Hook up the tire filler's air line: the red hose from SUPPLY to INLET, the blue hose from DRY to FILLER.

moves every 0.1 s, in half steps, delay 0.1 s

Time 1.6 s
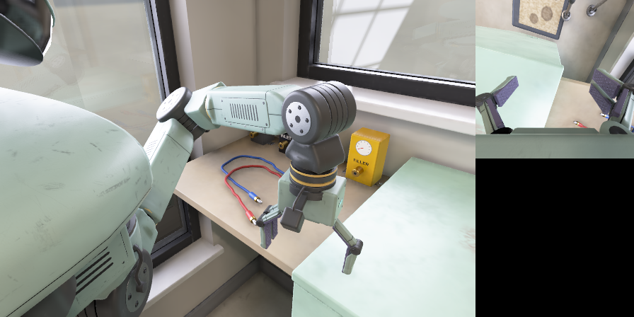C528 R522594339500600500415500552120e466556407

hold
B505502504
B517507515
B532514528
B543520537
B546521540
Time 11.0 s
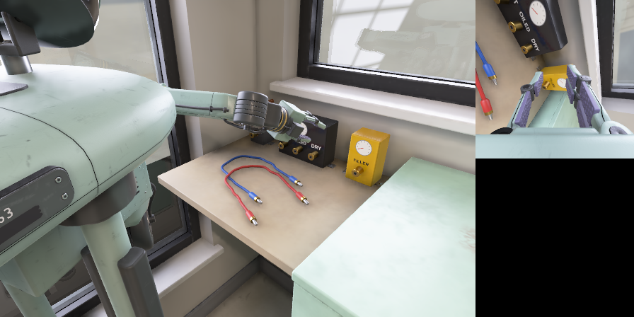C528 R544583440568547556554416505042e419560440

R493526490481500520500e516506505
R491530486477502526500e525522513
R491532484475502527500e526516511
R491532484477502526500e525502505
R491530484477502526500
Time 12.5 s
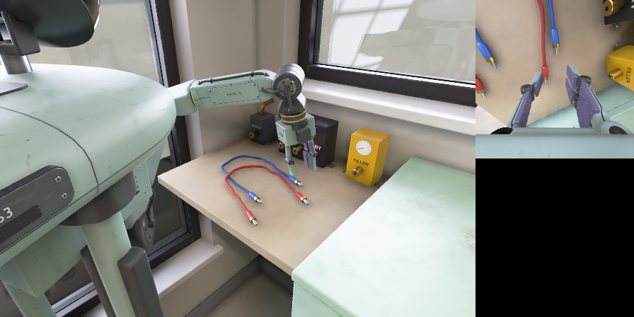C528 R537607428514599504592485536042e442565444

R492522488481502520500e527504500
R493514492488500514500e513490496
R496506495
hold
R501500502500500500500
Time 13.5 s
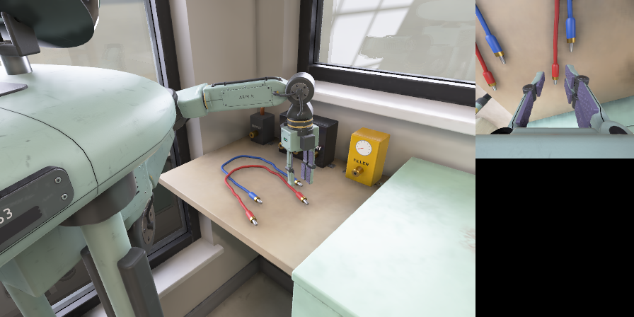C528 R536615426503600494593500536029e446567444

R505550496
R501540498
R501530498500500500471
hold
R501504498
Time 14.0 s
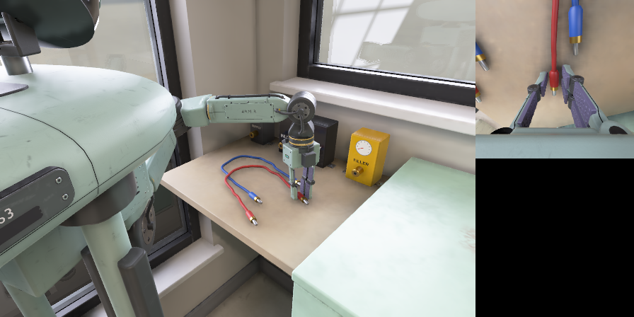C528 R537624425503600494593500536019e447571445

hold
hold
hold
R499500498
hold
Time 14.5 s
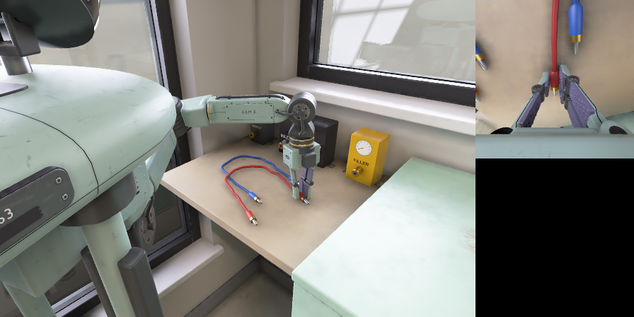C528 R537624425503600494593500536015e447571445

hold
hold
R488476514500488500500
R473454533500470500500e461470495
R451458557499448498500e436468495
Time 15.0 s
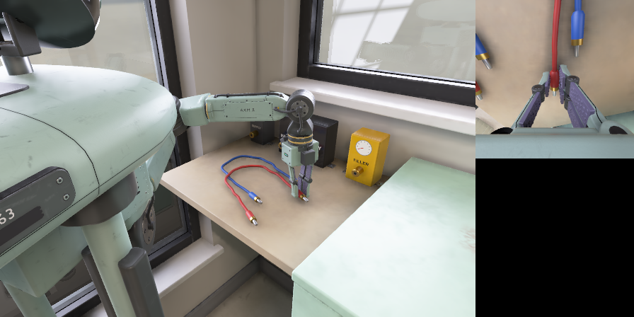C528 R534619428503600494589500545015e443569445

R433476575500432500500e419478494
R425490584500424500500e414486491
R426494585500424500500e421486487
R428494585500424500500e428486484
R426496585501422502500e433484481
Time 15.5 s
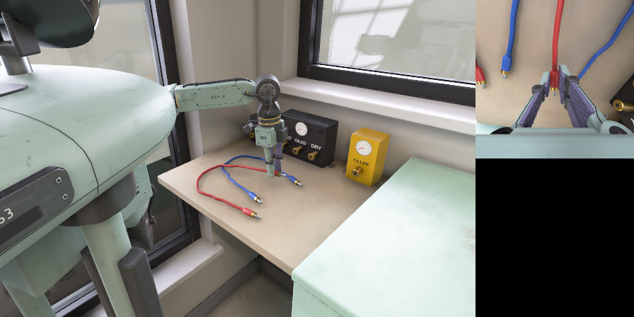C528 R516616449507600497541500591015e422564442

R426496585501422502500e439484479
R427496583500424500500e448486480
R424496586500422500500e452486479
R427496583500424500500e460504487
R428498585500422500500e467518493
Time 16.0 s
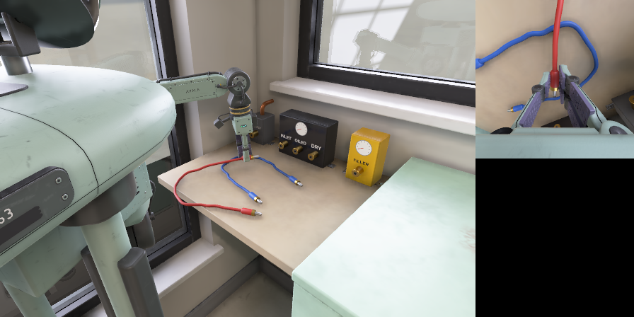C528 R496614472508600502471500596015e408562437

R433498581501426502500
R453500571501442502500
R475500562502458501500
R496502541502478499500
R506502519500492500500
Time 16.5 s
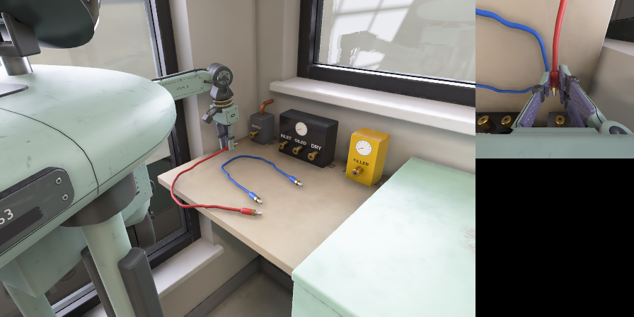C528 R485615490506600505430500571015e406564438

R506500506
hold
hold
R502500499
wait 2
R502500499
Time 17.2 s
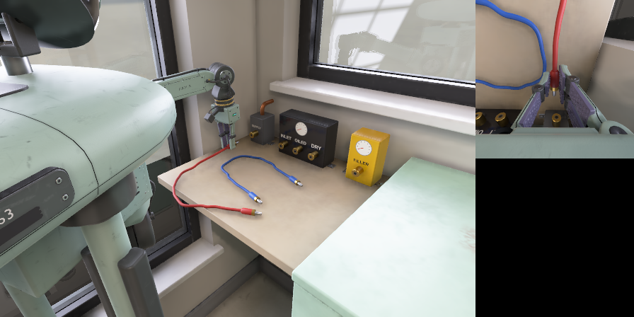C528 R486615491505600505429500571015e408564438

hold
hold
hold
R516500524e526498509
R532500549500502500500e556500520
R545500557
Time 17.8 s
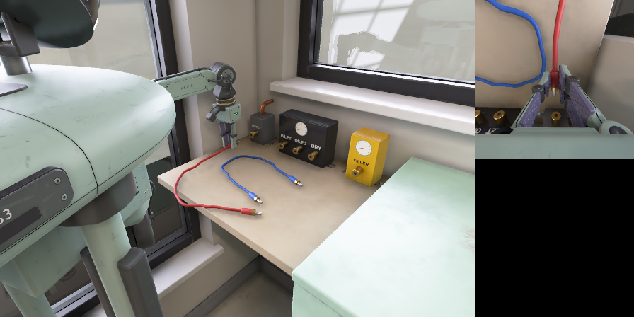C528 R489615496505600504430501571015e413564440

R544500549
R538498536
R528500525
R520500519
R515500516
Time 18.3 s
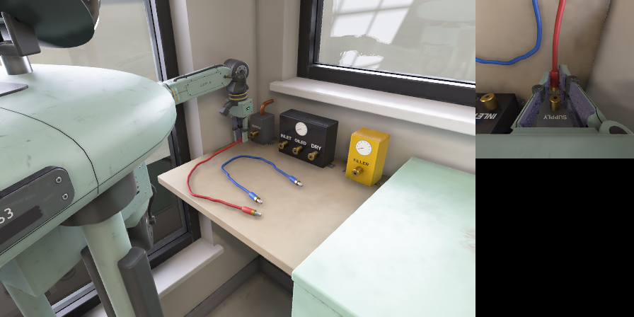C528 R498615505505600505430500571015e427567444

R515500514
R517498516
R520498517502500499500
R522500518
R523500520
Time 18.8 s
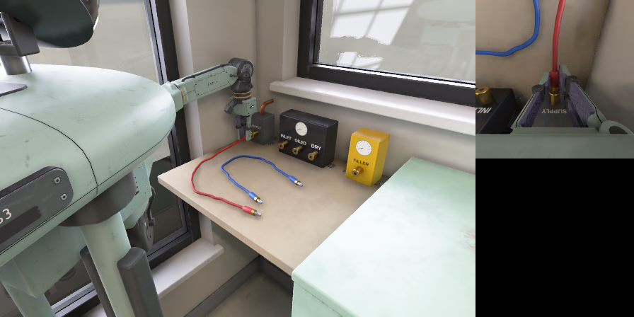C528 R501615508504600503430500571015e434568445

R528500523
R526500523
hold
R511498507e487490498
R501498498
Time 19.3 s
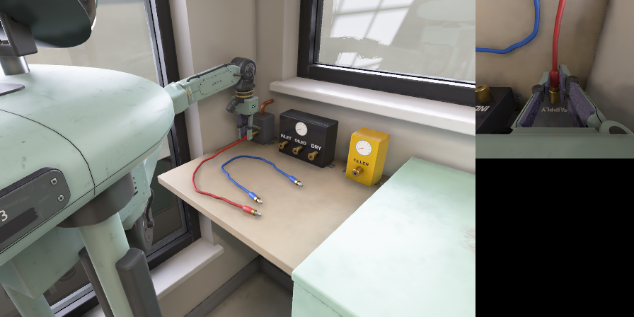C528 R502615509503600503430500571015e436568445

R496498493
R495498491
hold
hold
R501498496499500498527
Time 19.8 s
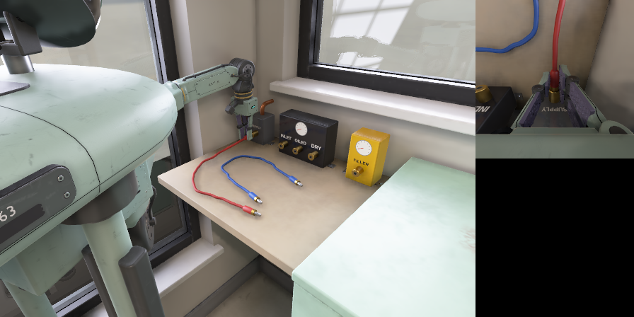C528 R502615509505600506430499571015e433567445

R504498499
hold
R500494500
R490472488500502500500
R485448471500506500500
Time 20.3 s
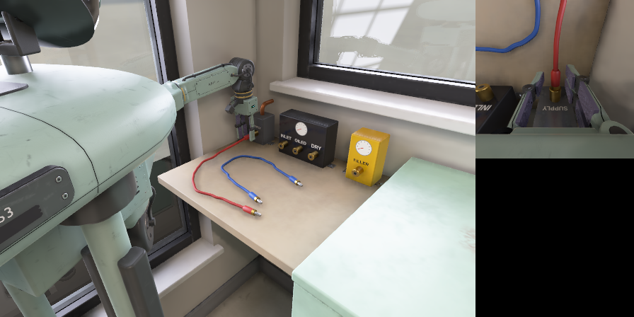C528 R501612507505600505430500572042e432566444

R486450440500520500500e453468483
R491470409500536500500e435472480
R496492390498548501500e434486483
R498502385498552501500e439496485
R500508383498552501500e448502487
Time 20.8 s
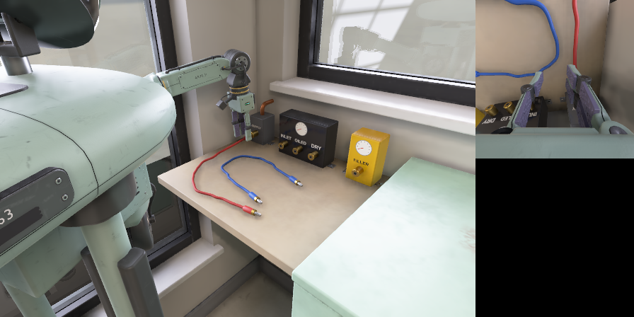C528 R499605484507600504457499590042e416560440

R502508382498552501500e457504488
R502508382498554501500e466506492
R502508382498554501500e473508494
R502508384496552501500e480510496
R502508384496552501500e485512498
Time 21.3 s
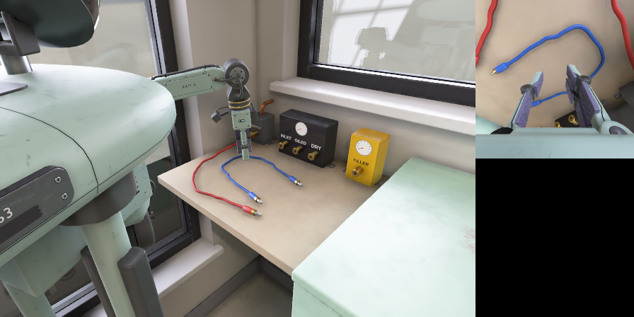C528 R499607453507600501503499600042e407562437

R502506384498552501500e490512501
R500506385498552501500e499512504
R502508384498554501500e506510506
R502508389498550501500e516510510
R502506411498540501500e517506509
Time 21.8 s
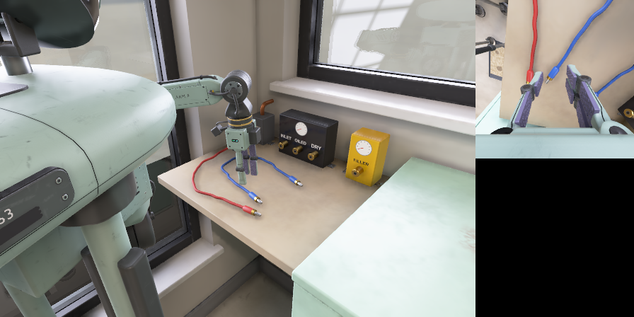C528 R499609423506600498548498587042e407564438

R502504432496530501500
R503502455496520499500
R501502477498510499500
hold
R501500496500502500500
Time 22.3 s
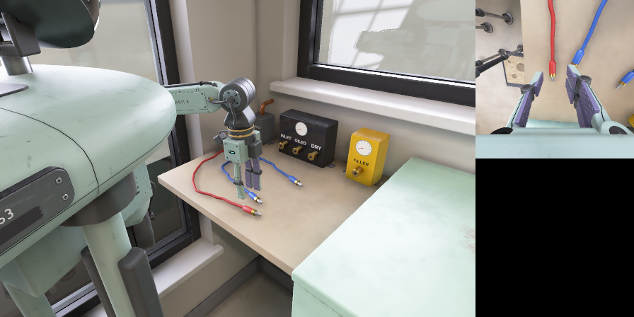C528 R499610413506600496562499579042e410565439

hold
R500500500
hold
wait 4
R498500501
hold
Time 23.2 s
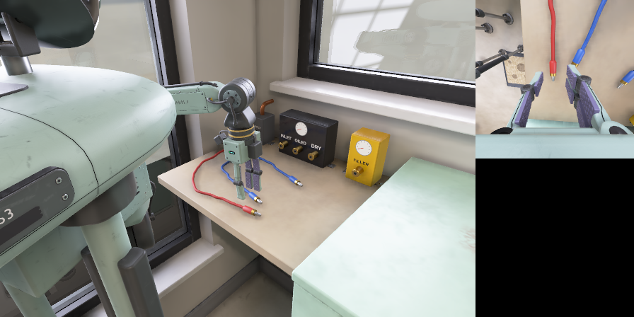C528 R499610413506600496562499578042e410565439

hold
hold
R498522499500500500492
R497546497500500500487
R497556497e495520504
R499552496500500500486e497516503
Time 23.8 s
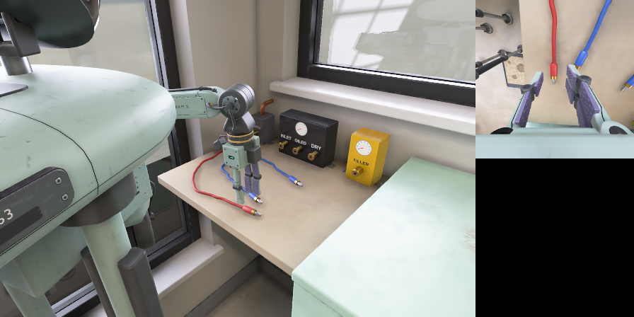C528 R499616412506600496562500578042e409568440

R501540498
R501530498500500500461
R502516499
hold
hold
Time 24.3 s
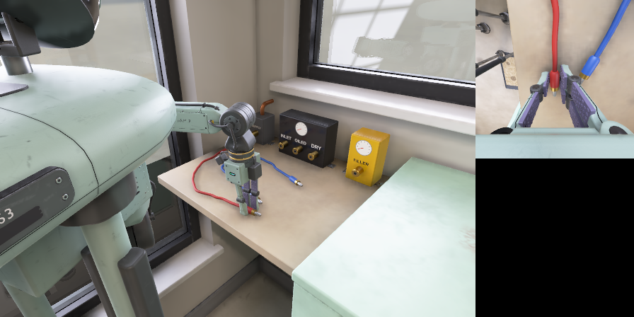C528 R499624412506600496562499578016e409571441

hold
R499500498
hold
hold
hold
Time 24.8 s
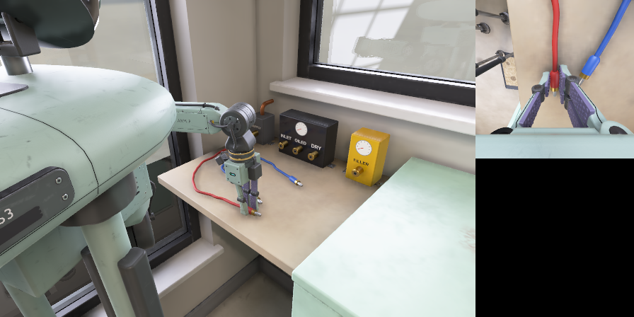C528 R499624412506600496562499578015e409571441

R505476515500488500500
R509454535500472500500
R514456565500452500500e495468489
R518474586500436500500e496466489
R522486600500426500500e501470491
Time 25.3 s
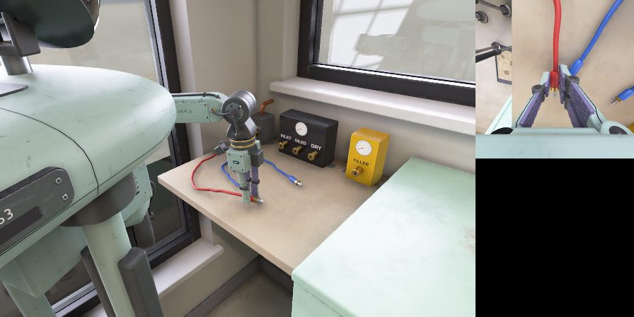C528 R501617421506600497540500592015e409565439

R522492598501426498500e508474493
R522494600501424498500e516484499
R522494598502426499500e524508511
R522496598502426499500e531512513
R524498597500426500500e536498510
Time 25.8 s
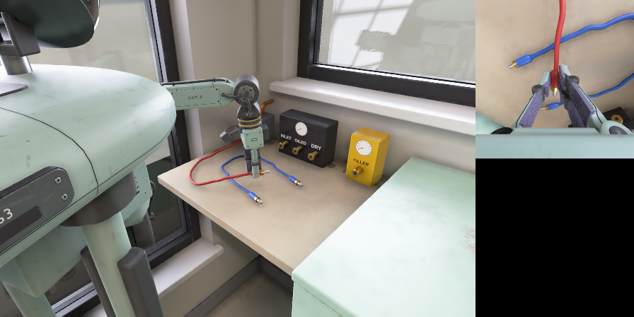C528 R507614448507600502473500596015e414563440

R529498596502434499500e545492509
R536498591502444499500e554492511
R539502572502466499500e553496509
R537502553502484499500
R528500531502494499500
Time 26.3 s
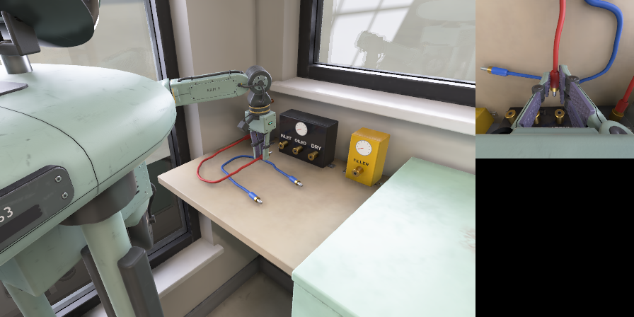C528 R515614470506600504432501573015e427562442

R517500516
R508500506
hold
hold
hold
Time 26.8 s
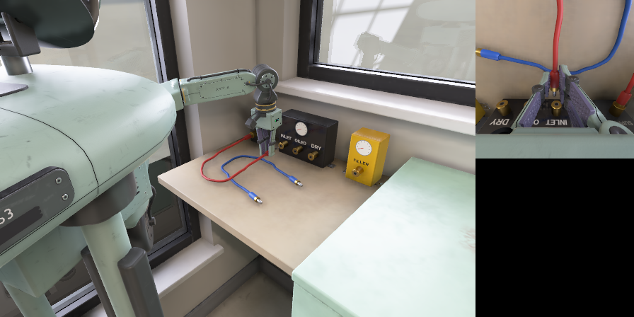C528 R519614474506600505430500572015e430563443

R505502511
R511504524
R519504528
R522502525
R520500517
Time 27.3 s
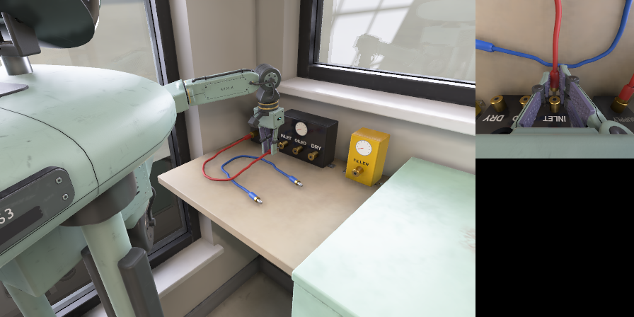C528 R522615479506600505431501572015e435565444

R515500516
R515500516
R520500517
R520500517
R520500519e525496499
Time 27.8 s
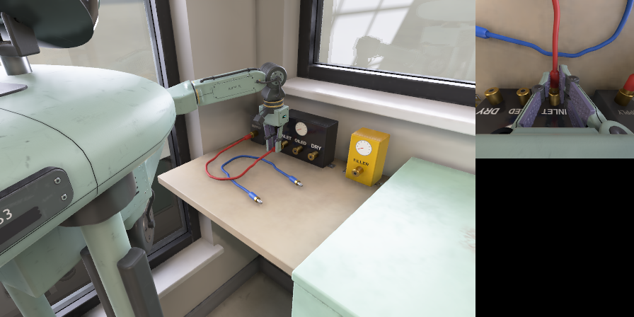C528 R525615482504600504430500572015e441566444

R523500522
R527500525
R523500522
R523500520
R512500511
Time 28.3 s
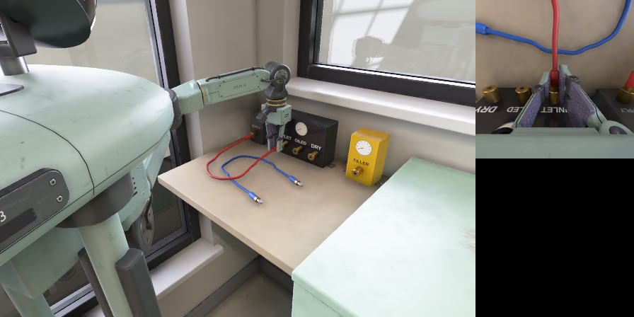C528 R526615483502600502430500572015e445566444

R502500501
R499500496
R496498495
hold
R498498494
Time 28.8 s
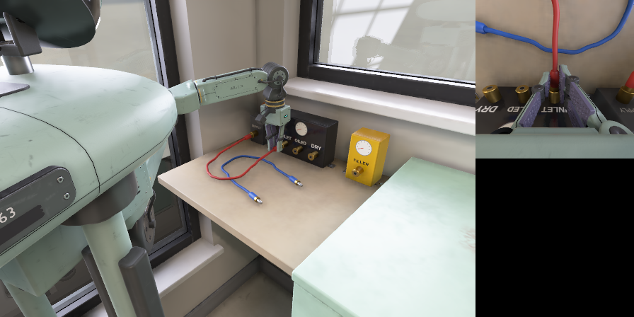C528 R526615483505600505430500572015e441565444

hold
hold
R499498498502502499527
R500496500
hold
R500494500
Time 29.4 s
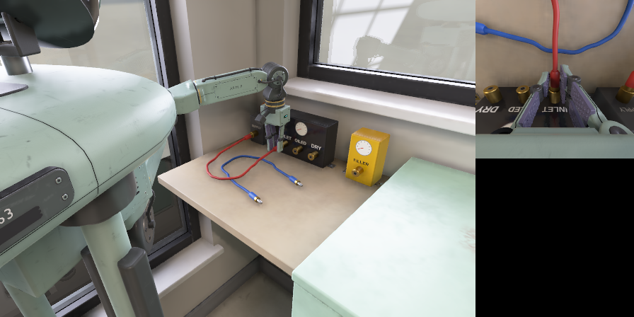C528 R526614483505600506431500572026e441565444

R490470486500504500500
R477446467500514500500e472468490
R468452443500542500500e451474490
R465476425498566501500e442494495
R465498421498578501500e443510499
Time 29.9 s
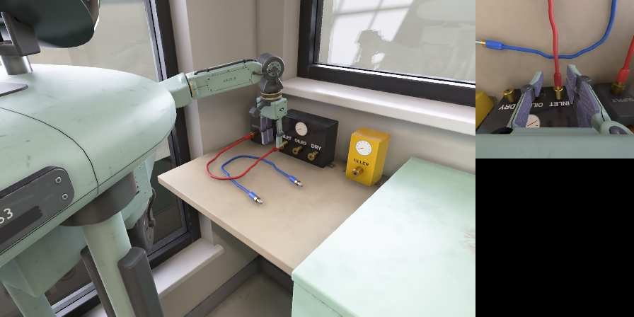C528 R521606474507600505447499585042e431561442

R467506418498582501500e448516499
R467510418498584501500e454520499
R467510418499584502500e460522500
R469510420499582502500e467526502
R469510418498584501500e471528502
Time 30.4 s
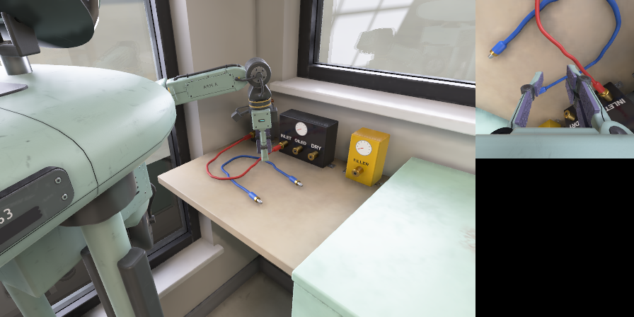C528 R512607452507600500519499598042e419565442

R467510418498582501500e473530502
R467510420498580501500e480530502
R474508435498568501500e488522502
R480506448499554502500e491504499
R488504466499534502500e494488495
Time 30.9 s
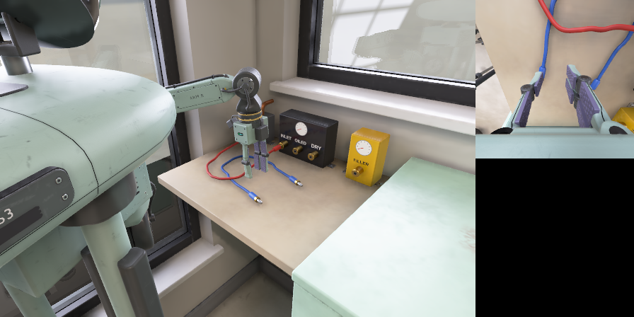C528 R504609433505600495577499564042e414571442

R494502481498520501500e494482494
R498500492
hold
hold
hold
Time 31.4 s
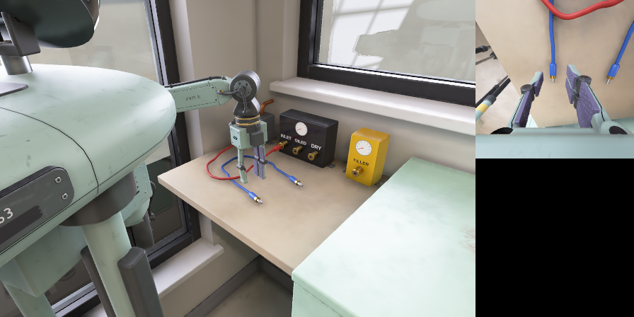C528 R503609429504600494585500553042e413568441

R500524494500502500492
R498546488500502500487
R500556487500502500500e493524504
R500552492e497520503
R501542496e497518503
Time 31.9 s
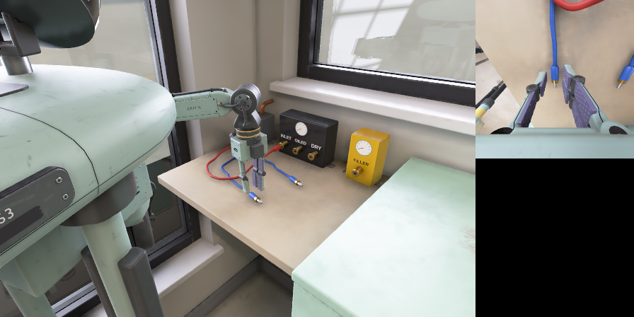C528 R503620427504600494585500552029e412573442

R501532498500500500471e499512502
R502516499e501506502
R501504498
hold
hold
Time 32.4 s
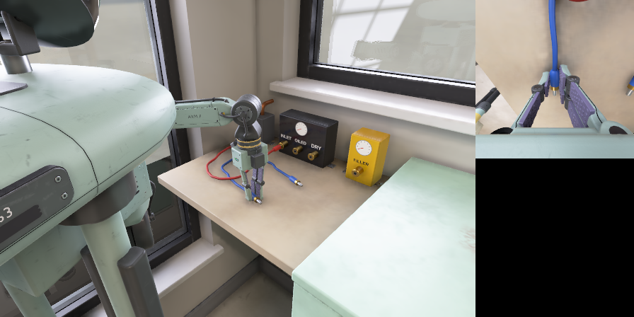C528 R503624427504600494585500552015e412575443

hold
hold
hold
R516476497500486500500
R534456496500470500500
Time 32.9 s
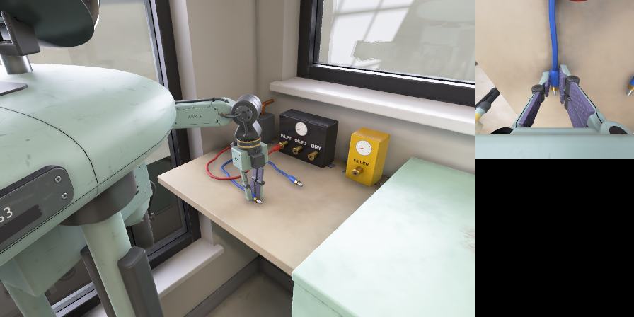C528 R504622426504600494583500555015e413574443

R558460493500450500500e553454503
R576478489500434500500e567448500
R584488489500426500500e575450498
R585492491499424498500e577464497
R587494490501422498500e581494505
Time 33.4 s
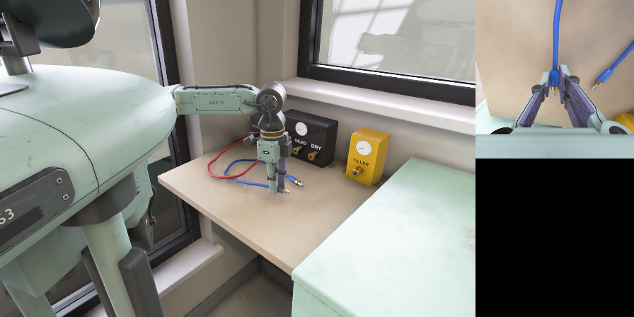C528 R523616424506600497539500592015e431562443

R584496489501424498500
R586496488499424498500e585502499
R585494491499424498500e586506495
R583496491501424498500
R583498491502424499500
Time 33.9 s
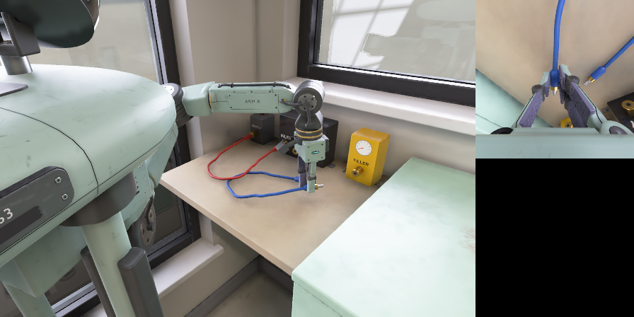C528 R546615421507600502471500596015e454562442

R587496498501428498500e589498477
R588498509499438498500e586518480
R576502523499458498500
R553502530502480499500
R533500525502492499500
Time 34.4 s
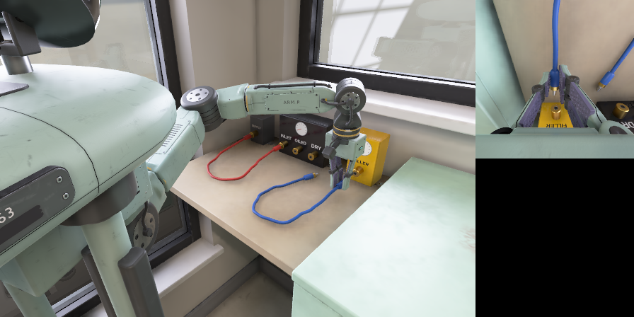C528 R566615424505600505431500573015e475564436

R515500514
R505502509
R501500504
hold
hold
R502500508
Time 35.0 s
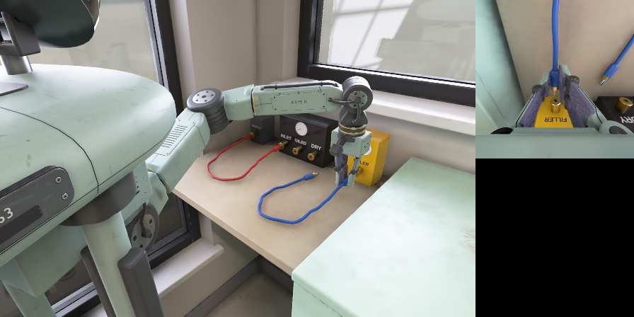C528 R569615426505600506431500572015e476564435

R507500515498498501500
R509502516
R512500513
R514500512502500499500
R515500514
